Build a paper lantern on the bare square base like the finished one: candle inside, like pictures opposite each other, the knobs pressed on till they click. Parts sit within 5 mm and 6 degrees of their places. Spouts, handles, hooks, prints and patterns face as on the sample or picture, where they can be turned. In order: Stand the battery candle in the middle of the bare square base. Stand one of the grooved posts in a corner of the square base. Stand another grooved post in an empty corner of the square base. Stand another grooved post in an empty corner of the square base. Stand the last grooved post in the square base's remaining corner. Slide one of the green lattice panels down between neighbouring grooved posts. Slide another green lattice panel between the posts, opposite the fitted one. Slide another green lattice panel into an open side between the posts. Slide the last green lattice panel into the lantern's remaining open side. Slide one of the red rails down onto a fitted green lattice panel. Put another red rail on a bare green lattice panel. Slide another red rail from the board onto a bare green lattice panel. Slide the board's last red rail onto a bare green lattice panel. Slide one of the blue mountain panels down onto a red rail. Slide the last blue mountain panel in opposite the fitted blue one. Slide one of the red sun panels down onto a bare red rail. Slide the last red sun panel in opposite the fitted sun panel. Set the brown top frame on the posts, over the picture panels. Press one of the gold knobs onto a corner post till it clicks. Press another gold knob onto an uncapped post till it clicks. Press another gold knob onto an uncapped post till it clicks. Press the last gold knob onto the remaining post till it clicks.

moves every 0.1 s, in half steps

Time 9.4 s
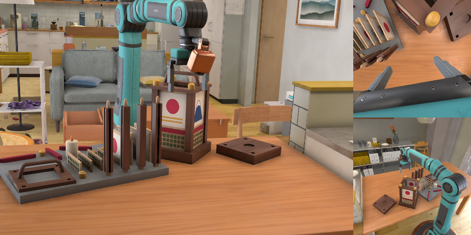C514 R511564595500600500589500545110

R500498502
R493484503
R483466503
R454466506
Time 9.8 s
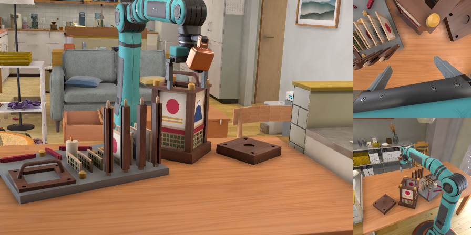C514 R510561595500600500589500545110

R419488512
R388516515
R371538517500500500460
R365546517500500500460
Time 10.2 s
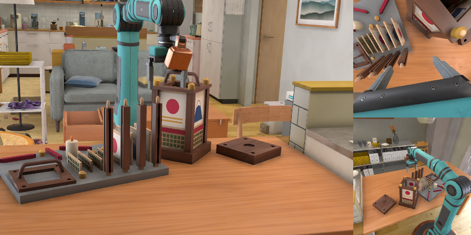C514 R492564597501600500589499545094

R363550517500500500460
R363550517500500502476
R363550517
R365550517
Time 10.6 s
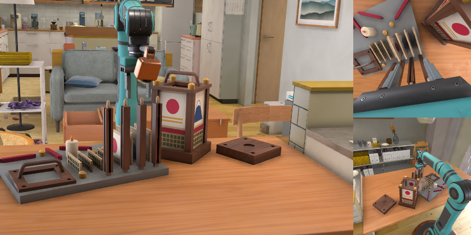C514 R469572600501600500589499545059

R363550519
R363550517
R363550517498500502500
R363550517
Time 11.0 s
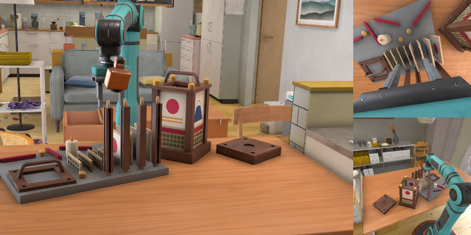C514 R447581602501600500589499545059

R365552517
R367552518
R371556517
R390562514
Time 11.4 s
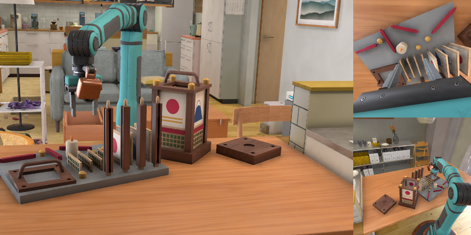C514 R425590605501600500589500545059

R417570512
R450570508
R475564506
R489546502
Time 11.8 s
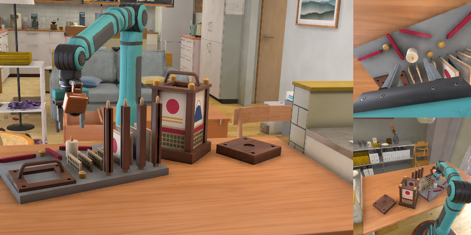C514 R416602606500600500589500545059

R498526502
hold
hold
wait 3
R501496504
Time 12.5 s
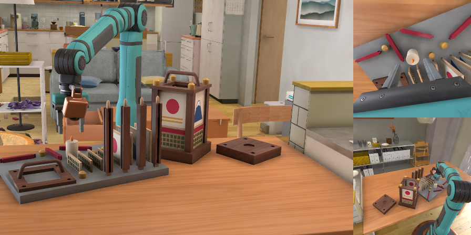C514 R416604606500600500589500545059

hold
hold
hold
R500500502
R502514502
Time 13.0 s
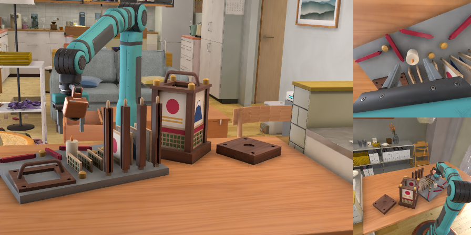C514 R416604606500600500589500545059

R502532502
R502552502
R502562502
R502560502
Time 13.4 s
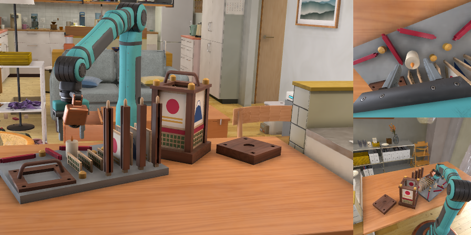C514 R416612606500600500589500545059

R502550502
R502530502
hold
hold
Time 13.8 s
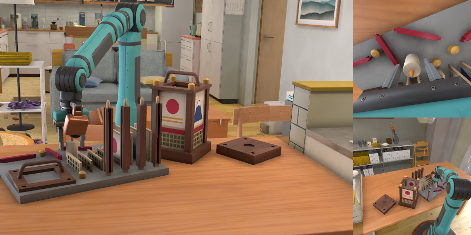C514 R416619606500600500589500545059

R500498502
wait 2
R500498502500500500493
hold
R502496502500500500493
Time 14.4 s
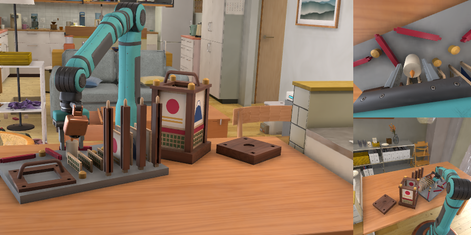C514 R416619606500600500589500545052

R502496502
R502496502500500500493
hold
R500498502500500500493
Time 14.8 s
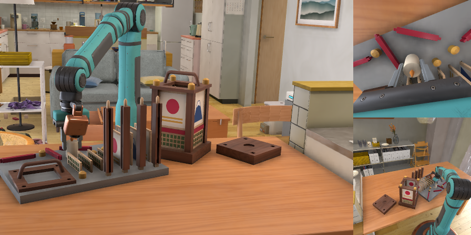C514 R416619606500600500589500545040

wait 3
R502498502
hold
hold
R502474502
R500448502
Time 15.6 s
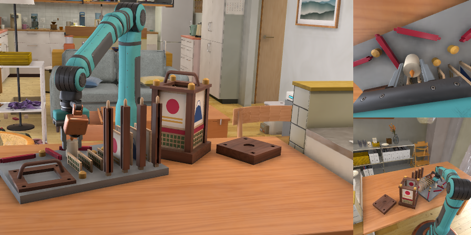C514 R416617606500600500589500545040

R500410502
R502384502
R504366503
R508358501
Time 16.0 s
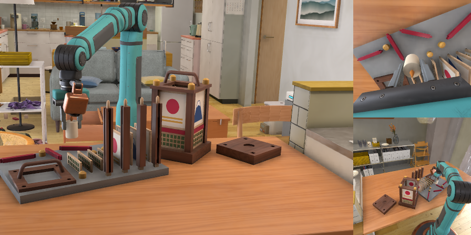C514 R416598606500600500589500545040

R518358501
R533360498500498500500
R553368497
R574380496500496498500
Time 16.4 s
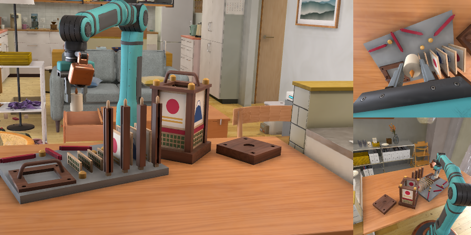C514 R422575606500600500589501546040

R594398494500496498500
R611416491500494498500
R626436489500494500500
R634452488500494500500
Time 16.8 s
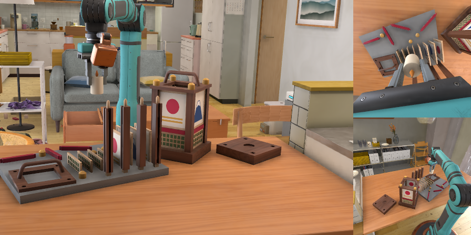C514 R441562604500600500587500549040

R640468489500494498500
R642478488500494498500
R642484488500492498500
R644488488500492498500
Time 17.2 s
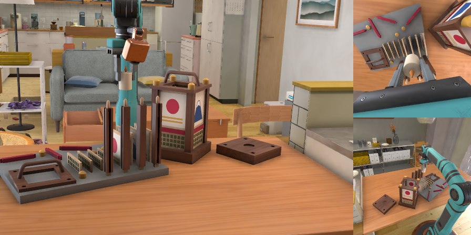C514 R464558601499600500585500552040

R644490490500492498500
R645490492500494498500
R645494494500494498500
R644498498498494498500
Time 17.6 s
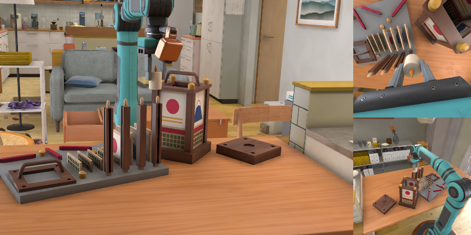C514 R488556599500600500583500556040

R643502506498492498500
R644508512500492498500
R643514520500492498500
R640522526500492498500
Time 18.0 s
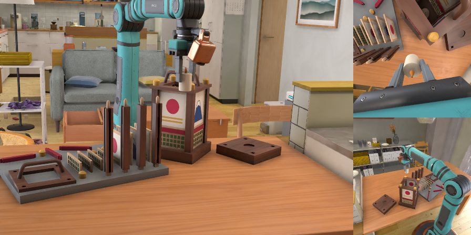C514 R512558601500600500580500559040

R636530535
R632536545500494498500
R625546554500494500500
R617554563500492500500
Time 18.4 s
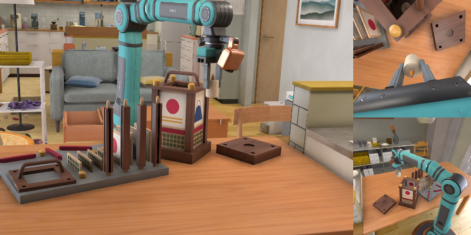C514 R534564608499600500578501562040

R607562573500492498500
R598568580500492498500
R589574586500494498500
R582576589500494498500
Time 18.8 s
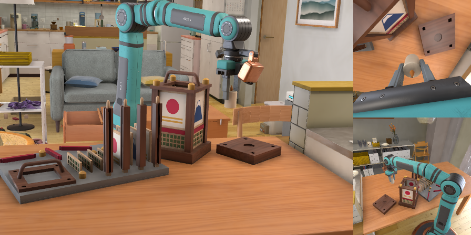C514 R551576621499600500575501566040

R578578592500494498500
R573580594
R573582594500494498500
R572584591
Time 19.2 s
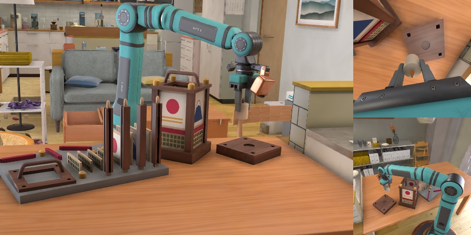C514 R564589636500600500573501568040

R562584578500496498500
R548586563500496498500
R531586542
R520584528
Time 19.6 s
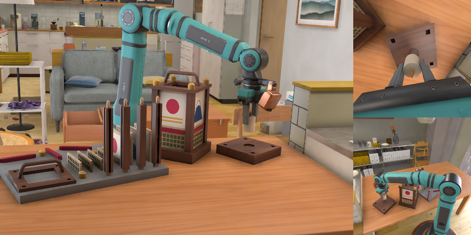C514 R572603646500600500572500570040

R508574514
R503560507
R499538504
hold
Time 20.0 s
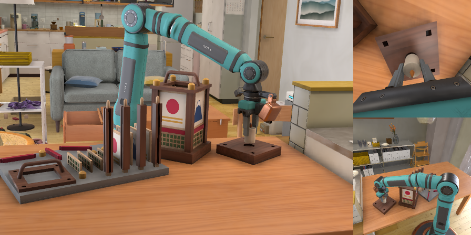C514 R573613647500600500572500570040

R498504502
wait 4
R496496499
hold
hold
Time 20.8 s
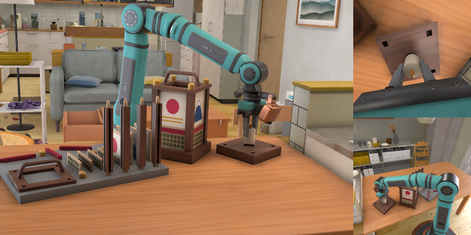C514 R573614647500600500572500570040

R496498499
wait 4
R498500502502500502500
R498504500
R500508500504500503500
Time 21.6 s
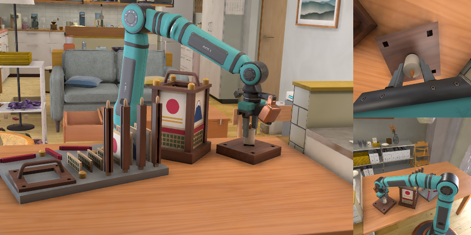C514 R572614647500600500572500570040

R498510500
R498510500
R498510502
R498510502
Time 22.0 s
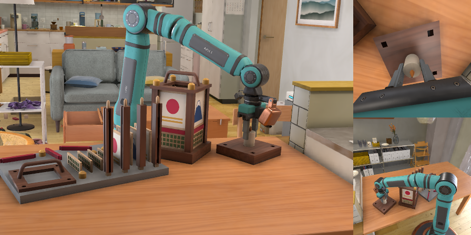C514 R573616647499600502572500570040

R498510502
hold
hold
hold
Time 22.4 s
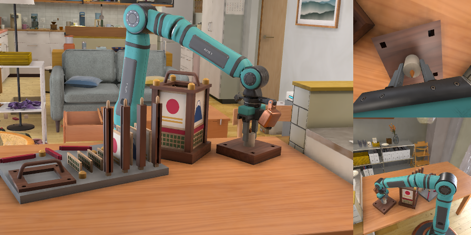C514 R573618647499600501572500570040

R498500500500500500515
hold
hold
hold
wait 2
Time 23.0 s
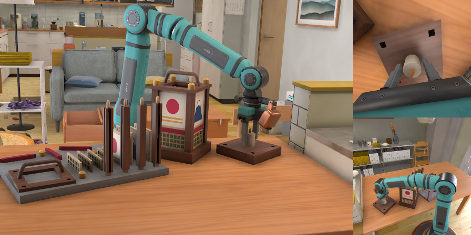C514 R573618647499600501572500570055

R498474502
R498448502
R494412499
R488390490
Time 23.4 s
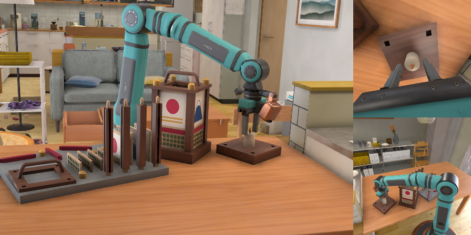C514 R572609647499600501572500570055

R467388470500502500500
R444398446500504500500
R423412428500506500500
R415422416498506500500
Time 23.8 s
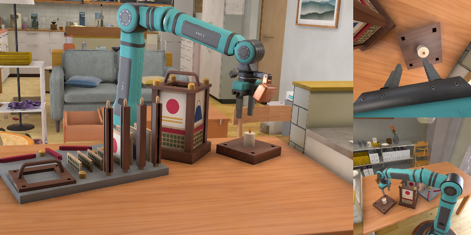C514 R563593638499600501573499568055

R411430414498506500500
R410432411498506500482
R407432413498506500500
R405434413500506502500
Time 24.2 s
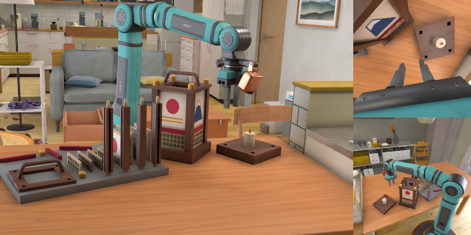C514 R549581623500600501576499565037

R403436414500506502500
R401440414500506502500
R398444418498506500500
R394448419498506500500
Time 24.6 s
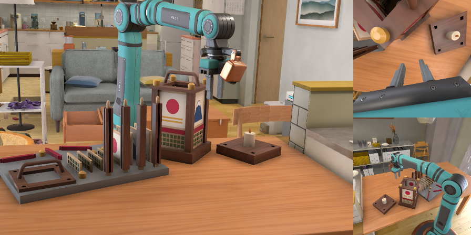C514 R532571609500600501578499563037

R390452422498508500500
R385458424498508502500
R383464427498508502500
R378468430500506502500
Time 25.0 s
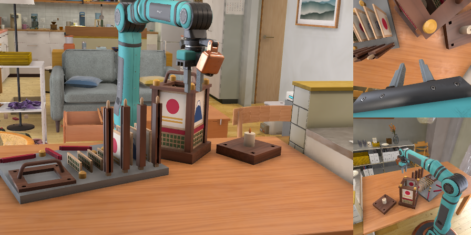C514 R513564596501600500581499559037

R375474434500506502500
R373478438500508502500
R370484441500508502500
R370484443498508502500
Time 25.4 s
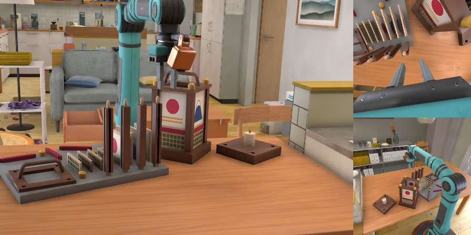C514 R492561586500600500583499556037

R370488443498506502500
R371490445500506502500
R381502449500506502500
R398516458500506502500
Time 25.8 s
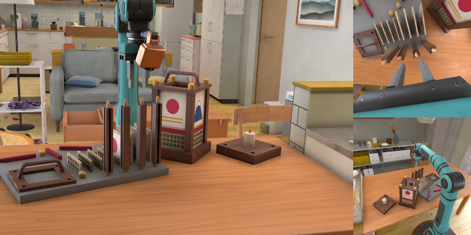C514 R471560577500600500585500553037

R430532472
R460540485
R483532493
hold
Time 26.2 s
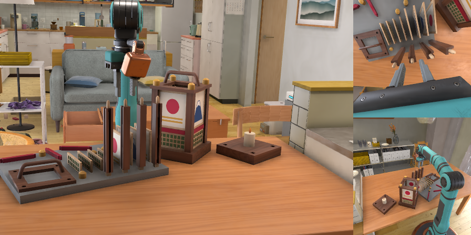C514 R464566574500600500586500551037

hold
hold
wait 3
R503498505
hold
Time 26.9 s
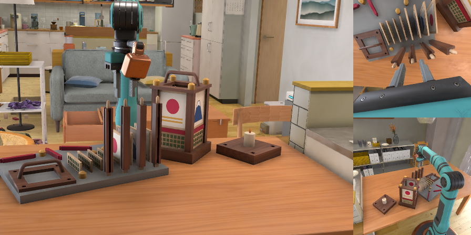C514 R464566574500600500586500551037

hold
hold
hold
R501514504
R501534504
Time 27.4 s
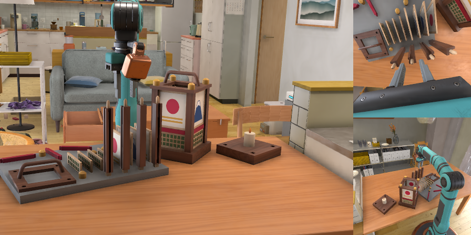C514 R464567574500600500586500551037

R502554502500500498500
R500564502
R500562502
R500552502
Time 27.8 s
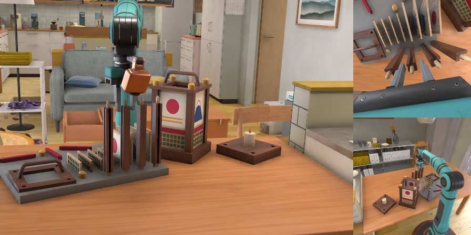C514 R464578574500600500586499551037

R501532504
hold
hold
R500498502
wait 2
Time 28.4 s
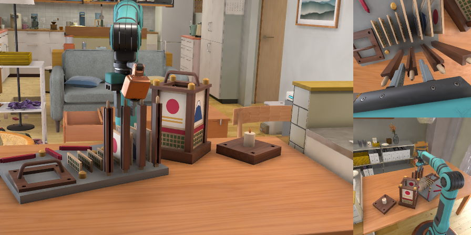C514 R464581574500600500586500551037

R500496502500500500464
hold
hold
hold
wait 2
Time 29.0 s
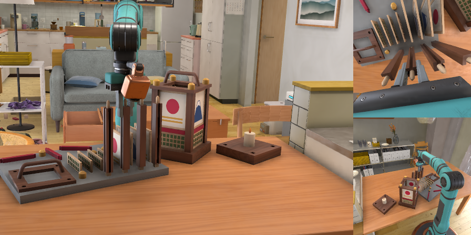C514 R464581574500600500586499551022

R502474502
R506452501
R526430488
R553426475500498500500
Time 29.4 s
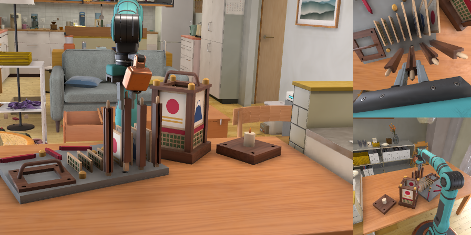C514 R466574573500600500586500551022

R585444464500496500500
R610466464500494500500
R626484489500494500500
R631492518498494500500
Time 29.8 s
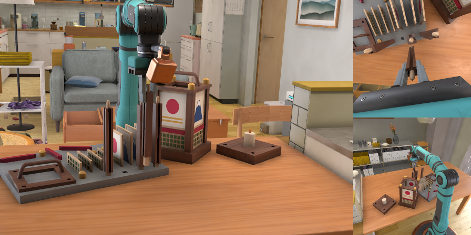C514 R484568568500600501584500554022

R627492550498494500500
R624494570498494498500
R618494581500494498500
R615494587500494498500
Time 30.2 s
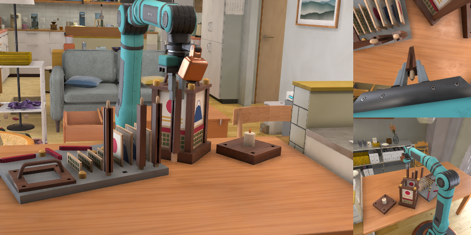C514 R505567578500600500582500557022

R613494588500494500500
R610494590500494500500
R610494590500494498500
R610494590500494498500
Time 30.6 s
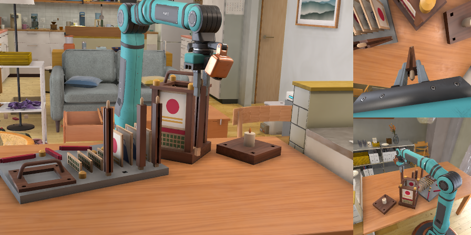C514 R524567593500600499580501560022

R611496588
R611496588502494498500
R611494588502494498500
R610494590500494498500
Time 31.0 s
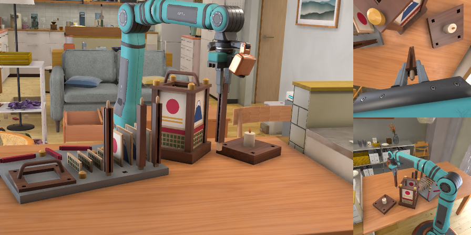C514 R543566607500600500578500563022

R610494590500494498500
R611494588
R611494588500494498500
R613494588
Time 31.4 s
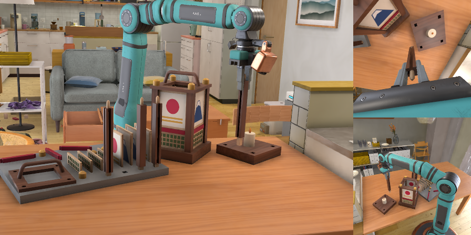C514 R562566621500600499576500565022

R611494588500494500500
R611494588502494500500
R611494588502494498500
R609498588500494498500
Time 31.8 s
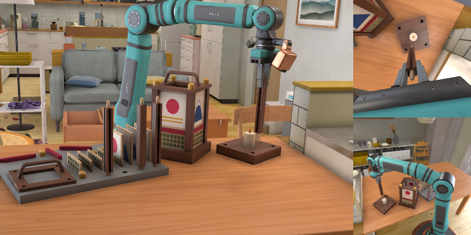C514 R581565636500600500574500568022

R598508580500494498500
R582520567
R555532546
R532540526
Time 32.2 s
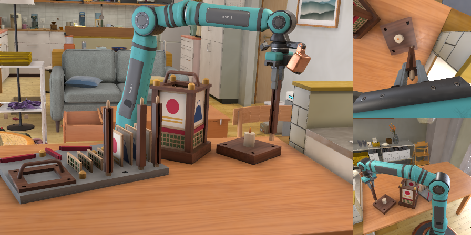C514 R594569646500600500572500569022

R510530512
hold
R498502502
hold
hold
